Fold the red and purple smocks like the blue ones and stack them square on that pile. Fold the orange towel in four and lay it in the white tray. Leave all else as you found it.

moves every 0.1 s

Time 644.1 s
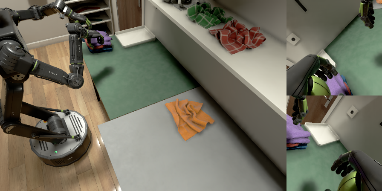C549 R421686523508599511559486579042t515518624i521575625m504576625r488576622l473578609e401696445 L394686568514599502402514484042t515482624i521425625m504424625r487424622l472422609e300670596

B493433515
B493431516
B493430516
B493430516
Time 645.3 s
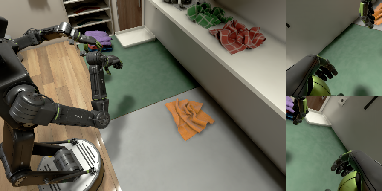C549 R456687460506599512548486587042t515518624i521575625m504576625r488576622l473578609e447696379 L423686500514599504406514470042t515482624i521425625m504424625r487424622l472422609e326670514

B494444512
B495448512
B495451511
B495455510
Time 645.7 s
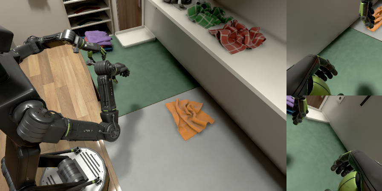C549 R467687444506599513545486588042t515518624i521575625m504576625r488576622l473578609e460696363 L432686483513599505407514467042t515482624i521425625m504424625r487424622l472422609e334670494

B495459509
B496464508
B496468507
B497473506
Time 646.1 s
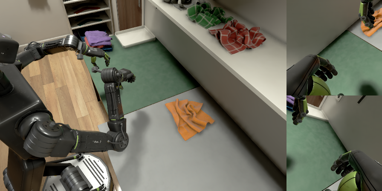C549 R475687432505599513542486590042t515518624i521575625m504576625r488576622l473578609e470696352 L439686471513599505408514465042t515482624i521425625m504424625r487424622l472422609e341670479

B498478505
B498483504
B498488503
B499493502
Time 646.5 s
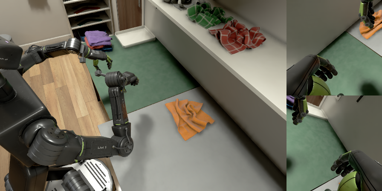C549 R479687427505599513541486590042t515518624i521575625m504576625r488576622l473578609e475696346 L443686465513599505408514463042t515482624i521425625m504424625r487424622l472422609e344670473

hold
hold
hold
hold
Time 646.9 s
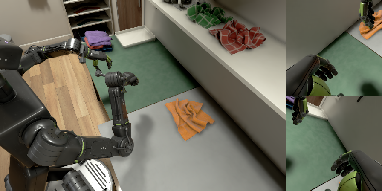C549 R479687427505599513541486590042t515518624i521575625m504576625r488576622l473578609e475696346 L442686465513599505408514463042t515482624i521425625m504424625r487424622l472422609e344670472

hold
hold
R500500498 L500500498
R500505499e500505500 L500505499e501506500
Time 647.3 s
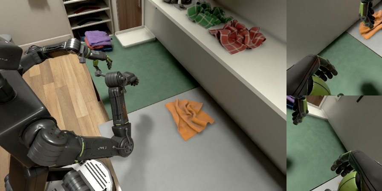C549 R479687427505599513541486590042t515518624i521575625m504576625r488576622l473578609e475696346 L442687465513599505408514463042t515482624i521425625m504424625r487424622l472422609e344670472

R500512499e500513501 L500512499e501513500
R500519499e500519500 L499518499e501520500
R499523499e499522498 L499523499e500523499
R500523498e499522498 L500523498e500522499
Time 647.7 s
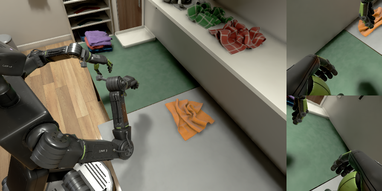C549 R479695427505599513541486590042t515518624i521575625m504576625r488576622l473578609e475704345 L442695465513599505408514463042t515482624i521425625m504424625r487424622l472422609e344678472

R500521498e499521499 L500521499e500521500
R500519499e500520500 L500518499e501520500
R500518499e501519501 L500517499e501519500
R500518499e501519501 L500518498e501520500
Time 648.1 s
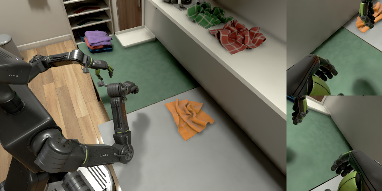C549 R479704427505599513541486590042t515518624i521575625m504576625r488576622l473578609e475713345 L442704465513599505408514463042t515482624i521425625m504424625r487424622l472422609e344687472

R500519499e500520501 L500519499e501520500
R499519499e500521501 L500519499e501521500
R499517499e501519502 L500516499e502520501
R500510499e502514504 L500510498e502515501
